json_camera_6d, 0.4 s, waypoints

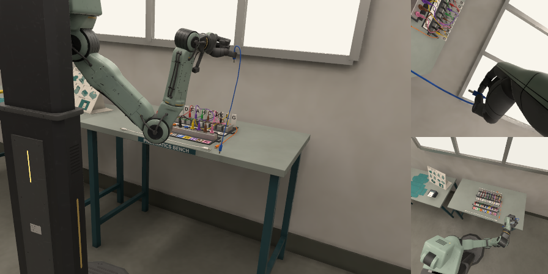R 122 -334 1322, 94 15 29, -22 -40 89, 0, tips 23 42 129, 25 66 131, 8 55 75, -13 52 67. Base. Camera 1400, 7 -95 -31
{"arm": {"position": [0.122, -0.334, 1.322], "rotation": [-0.247, 0.906, 0.343, -0.215, -0.397, 0.892], "gripper": 0.000, "thumb": [0.023, 0.042, 0.129], "index": [0.025, 0.066, 0.131], "middle": [0.008, 0.055, 0.075], "ring": [-0.013, 0.052, 0.067]}, "base": [0.000, 0.000, 0.000]}

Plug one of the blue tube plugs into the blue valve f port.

{"arm": {"position": [0.123, -0.334, 1.325], "rotation": [-0.248, 0.907, 0.341, -0.214, -0.394, 0.894], "gripper": 0.000, "thumb": [0.025, 0.051, 0.125], "index": [0.027, 0.057, 0.126], "middle": [0.008, 0.055, 0.075], "ring": [-0.014, 0.052, 0.067]}, "base": [-0.004, 0.000, 0.000]}
